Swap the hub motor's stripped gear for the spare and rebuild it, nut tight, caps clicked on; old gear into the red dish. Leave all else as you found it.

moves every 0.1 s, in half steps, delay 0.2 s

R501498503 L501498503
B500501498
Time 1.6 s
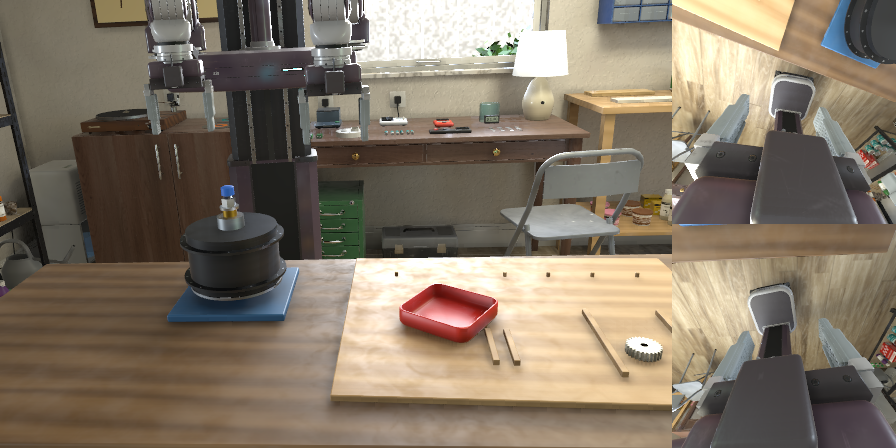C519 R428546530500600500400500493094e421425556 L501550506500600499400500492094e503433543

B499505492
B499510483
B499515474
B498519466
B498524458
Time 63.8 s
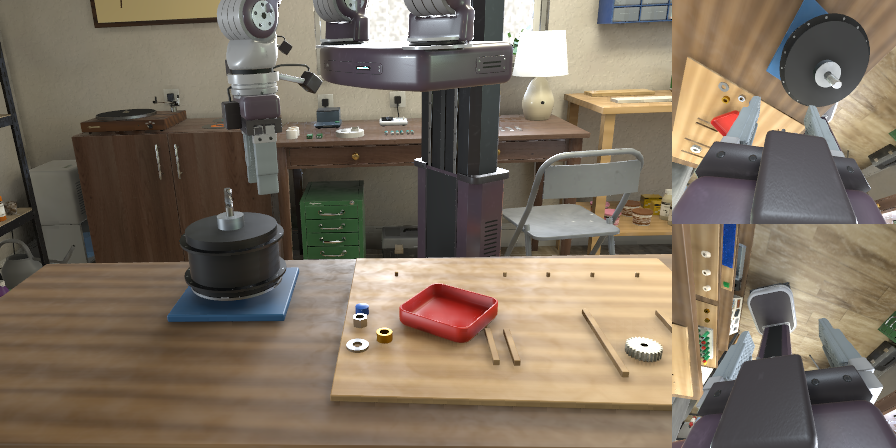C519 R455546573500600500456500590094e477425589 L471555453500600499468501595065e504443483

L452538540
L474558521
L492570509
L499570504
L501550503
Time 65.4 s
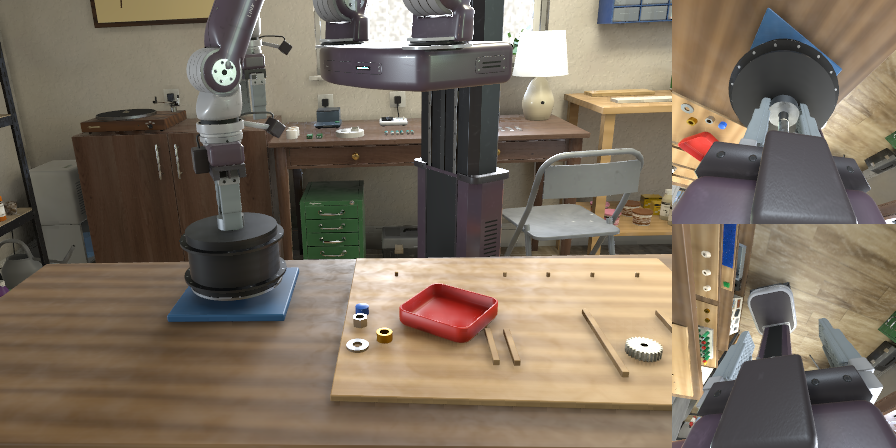C519 R455546573500600500456500590094e477425590 L458573464500600500468500595039e491459487

L501486503
L501470503
L502448501
L502420501
L501390503
L499378502
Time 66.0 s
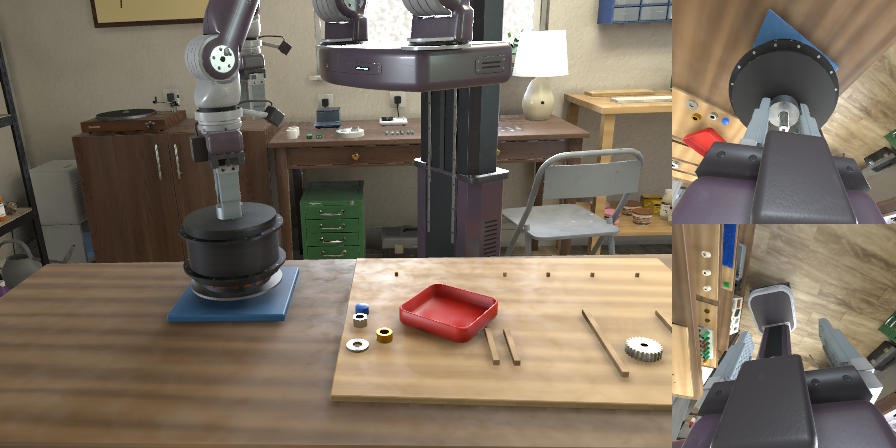C519 R455546573501600500456500590094e477425590 L458567464500600500468500595039e492455487

L499378502
L499382502
L502386501
L508408503499502502500
L519432503499504502500
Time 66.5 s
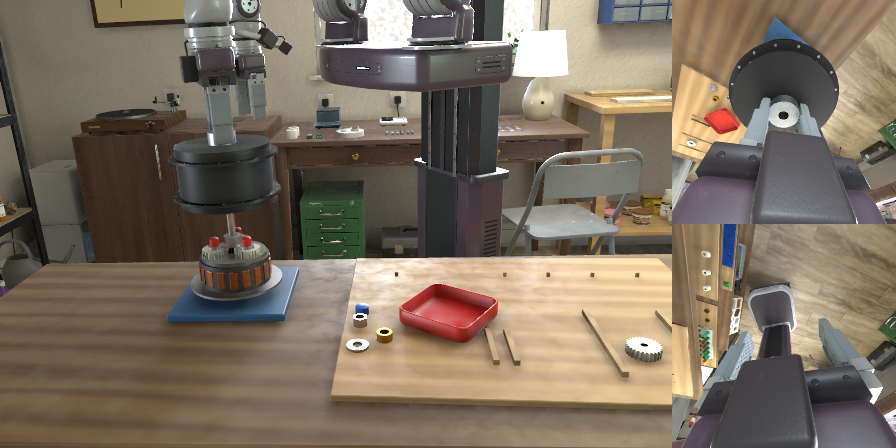C519 R455546573501600500456500590094e477425590 L458537464500600500468500595039e501436493

L552464506500506500500
L581490508500508500500
L600514512500508500500
L608526512501506498500
L608538512501506496500
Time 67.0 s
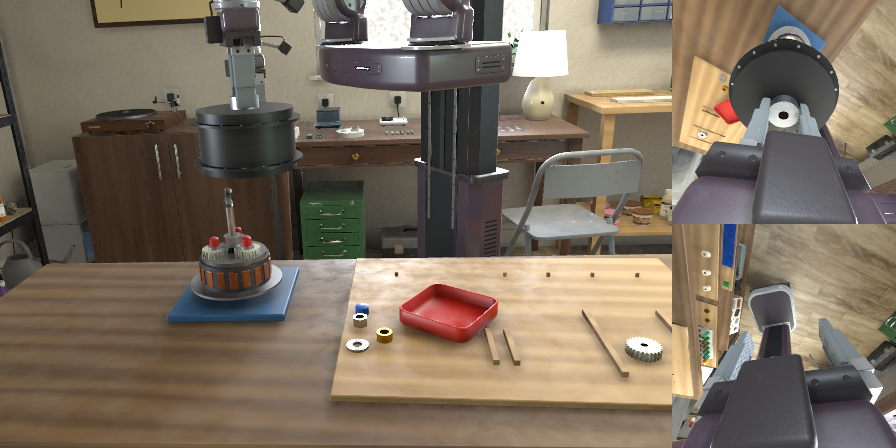C519 R455546573501600500456500590094e477425590 L470528465498600499473500596039e511425498

L602544513499504497500
L599550513501502498500
L595554513501502498500
L592562513
L588566513
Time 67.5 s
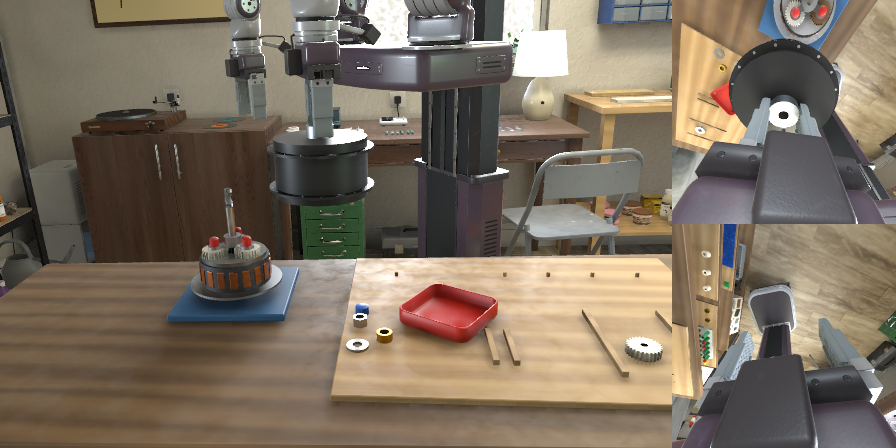C519 R455546573501600500456500590094e477425590 L497541467499600499477500597039e521424496

L582572511502494497500
L571580509501488498500
L555586508503486499500
Re498500499 L542582509503488499500e514582468
L523562508500492500500
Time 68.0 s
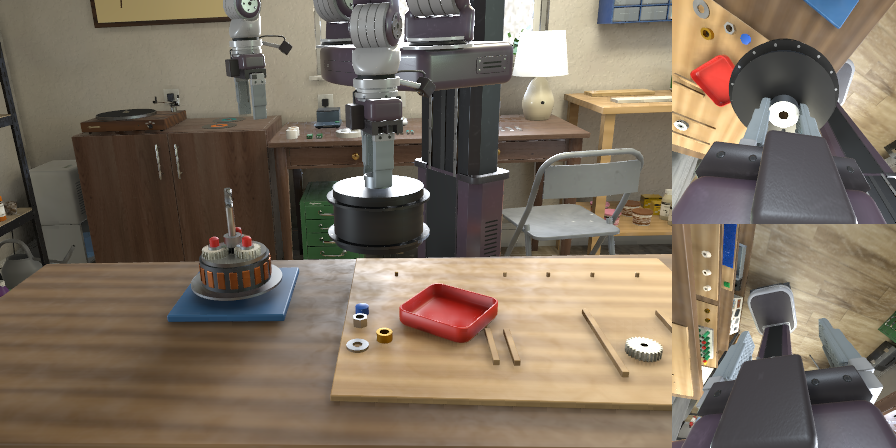C519 R455546573500600500456500590094e477425590 L518563469499600499473501596039e525435483

L510538507
Re497500498 L504512505e504522505
hold
L501492503
hold
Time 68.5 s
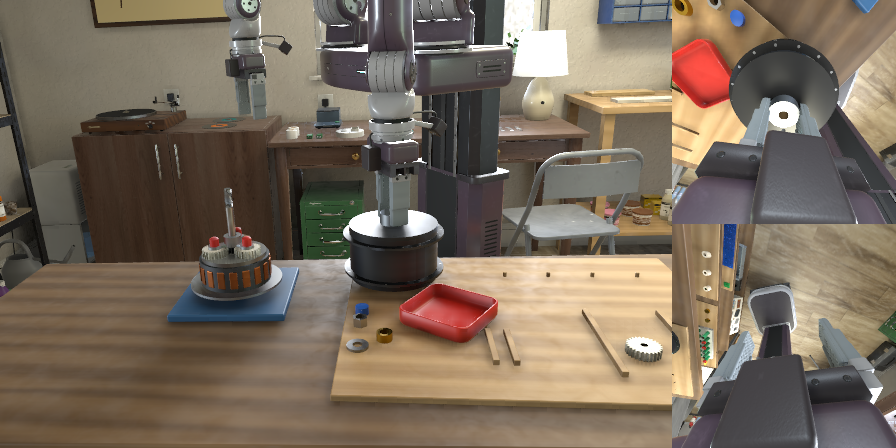C519 R455546573500600500456500590094e477425589 L523577470500600500468500595039e527450479

hold
Re498500499 L501500503e503510507
L501508503e502516501
Re498500499 L501506503e502516501
L501508503500500500525
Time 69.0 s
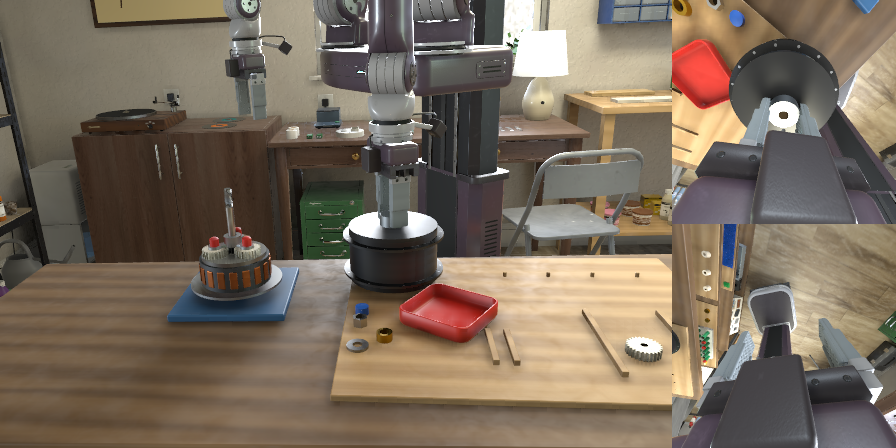C519 R455546573500600500456500590094e477425589 L522578470500600500468500595039e527451480

hold
hold
hold
L502496501
L502486501
L499470502
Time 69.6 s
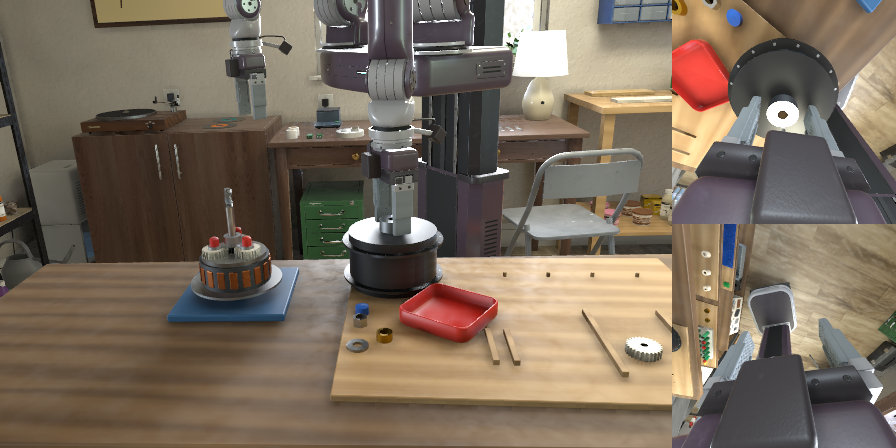C519 R455546573500600500456500590094e476425589 L522580470500600500468500595064e527453480

L489446502500504500500
L477426502500508500486
L455422499500508500500
L433428496500508500500
L416438492502508501500
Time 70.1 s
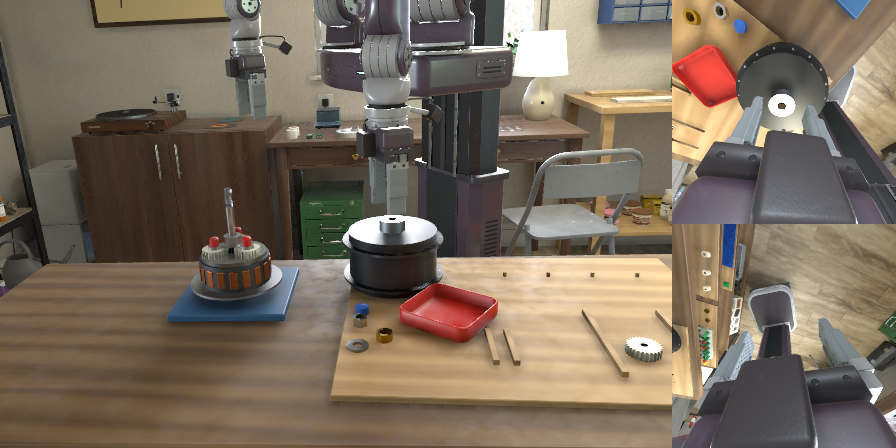C519 R456546573500600500456500590094e476425589 L520569470500600499471500596050e527444484

L407448491
L403458490502502501500
L402464492
L399470493
L396478493
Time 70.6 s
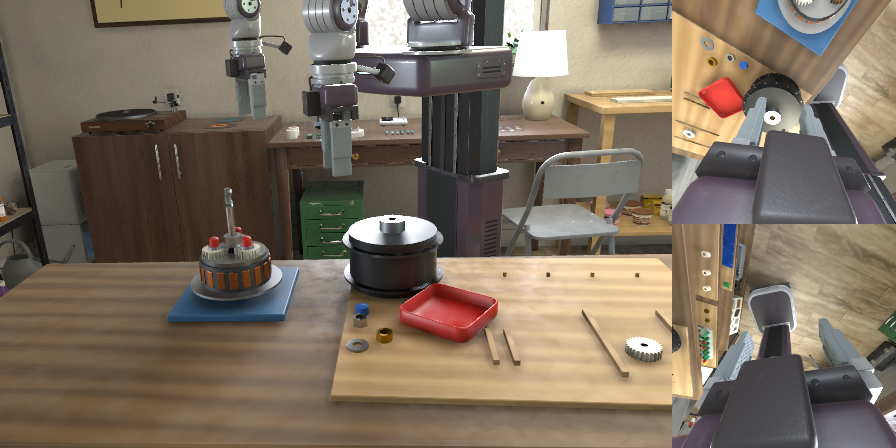C519 R455546573500600500456500590094e476425589 L498554467500600499476501597050e520435493

L395486492502496501500
L395494492502494501500
L402506492499492502500
L415518494499492502500
L445526497501494503500
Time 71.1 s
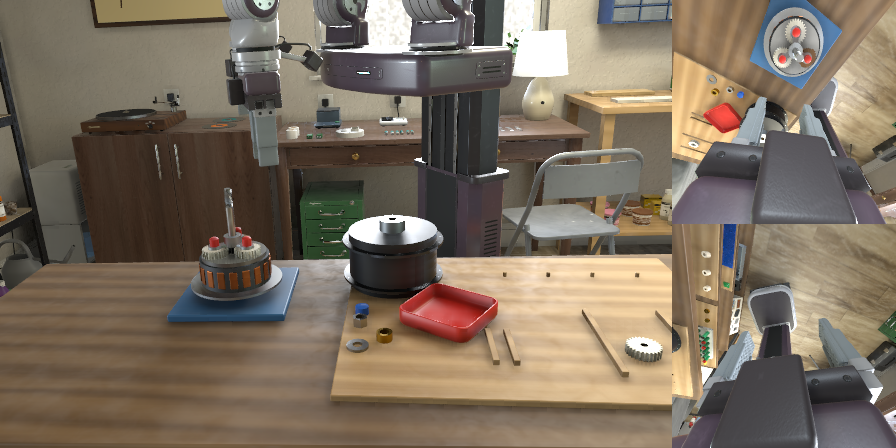C519 R455546573500600500456500590094e476425589 L471549465501600500473500596050e507440493

L474526499501494503500
L492516502
hold
hold
hold
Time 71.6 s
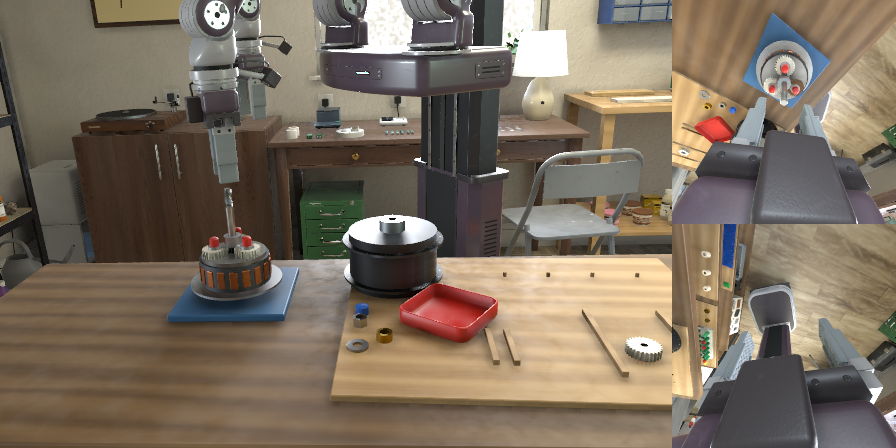C519 R455546573500600500456500590094e477425589 L458554464500600500468500595050e498448492

L506498499499514502478
L511498495499528502500
L514498493500536500500
L514498493500538500500
L514498493500538500500
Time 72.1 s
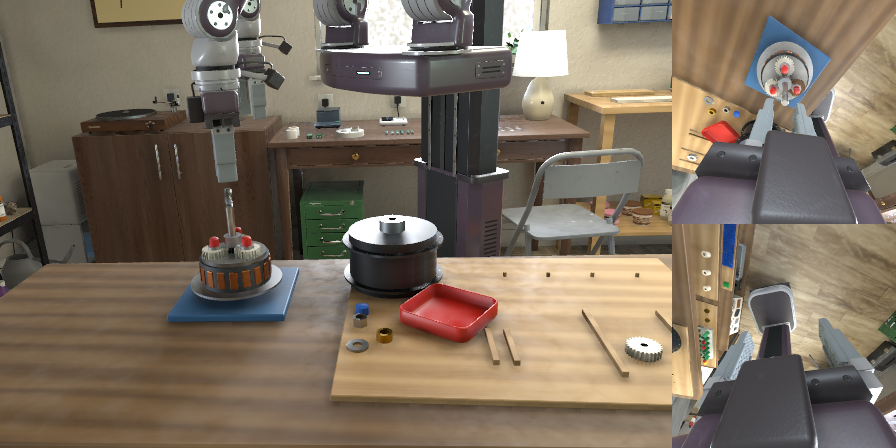C519 R455546573500600500456500590094e476425589 L459554463499600500478500597028e499448492

L514498493500538500500
L514500493500538500500
L514502493500538500500
L513502494500538500500
L512504496500538500500
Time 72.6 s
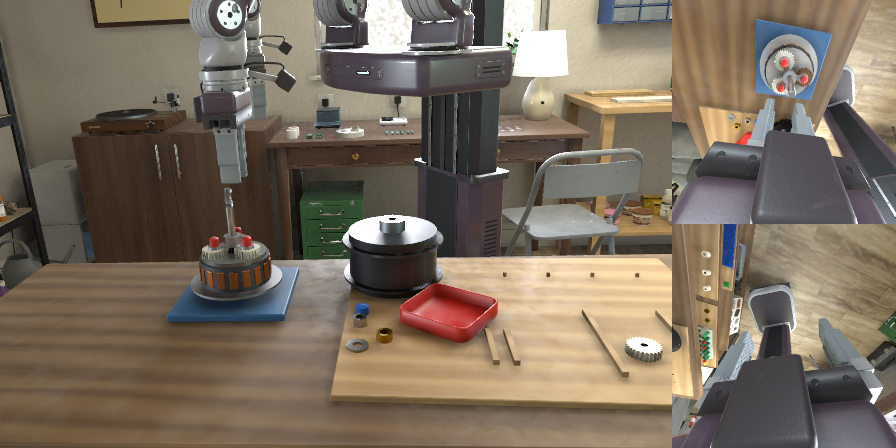C519 R455546573500600500456500590094e476425589 L462555461499600500513500599028e501447490

L511508495500538500500
L508512496500538500500
L506516499499530502500
L504524501499520502500
L503548502498510499500
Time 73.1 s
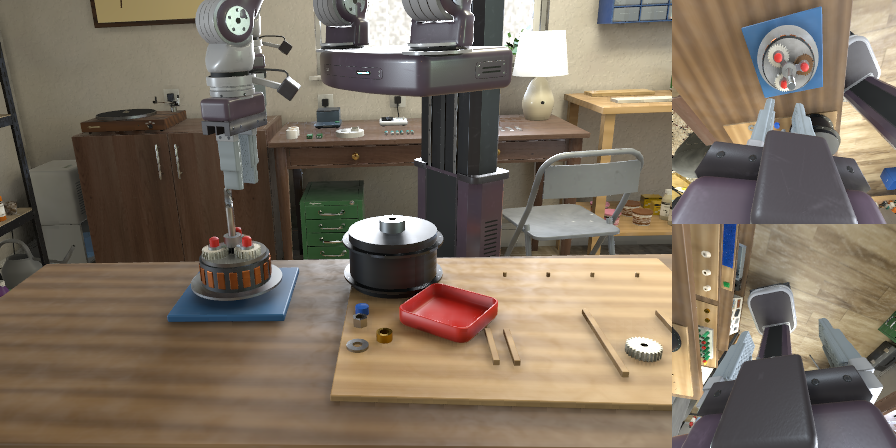C519 R455546573500600500456500590094e476425589 L465557459500600501547499588028e501448488

L502574501
L502584501
L502578501
L501552503
L501528503
